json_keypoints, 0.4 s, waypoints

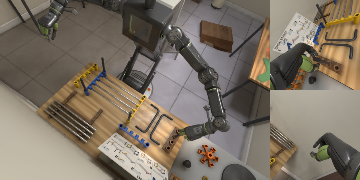R 498 -359 404, 42 0 -91, 89 18 42, 7, tips 15 31 125, 16 63 125, 6 43 74, -10 40 66, -22 39 59. L 436 592 187, 0 1 -100, -71 71 0, 28, tips 14 -25 124, 24 -68 126, 6 -69 125, -10 -40 66, -21 -39 60. Base. Camera 793 339 1037, -43 -17 -89, -55 83 11
{"right": {"points": [447.5, -359.1, 512.4, 486.1, -361.3, 398.1, 510.3, -356.6, 409.3], "thumb": [14.9, 30.8, 124.5], "index": [15.6, 62.5, 125.2], "middle": [6.4, 43.3, 74.1], "ring": [-9.5, 40.2, 66.1], "little": [-21.5, 38.8, 59.4]}, "left": {"points": [435.3, 591.2, 307.2, 418.8, 609.1, 187.3, 452.8, 575.0, 187.2], "thumb": [14.4, -25.3, 124.1], "index": [23.8, -68.3, 125.7], "middle": [6.5, -68.6, 125.0], "ring": [-9.6, -40.1, 65.9], "little": [-20.9, -39.0, 59.8]}, "base": [0.0, 0.0, 0.000]}

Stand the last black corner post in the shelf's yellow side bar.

{"right": {"points": [447.5, -359.1, 512.5, 486.4, -361.1, 398.2, 510.2, -356.5, 409.3], "thumb": [15.6, 31.2, 123.8], "index": [15.5, 62.6, 125.2], "middle": [6.3, 43.3, 74.2], "ring": [-9.5, 40.2, 66.2], "little": [-21.3, 38.8, 59.1]}, "left": {"points": [435.4, 591.4, 307.3, 424.2, 603.9, 187.3, 447.4, 580.6, 187.3], "thumb": [15.0, -33.4, 124.2], "index": [23.8, -60.8, 125.2], "middle": [6.5, -59.9, 125.1], "ring": [-9.7, -40.1, 65.8], "little": [-20.6, -39.1, 59.8]}}
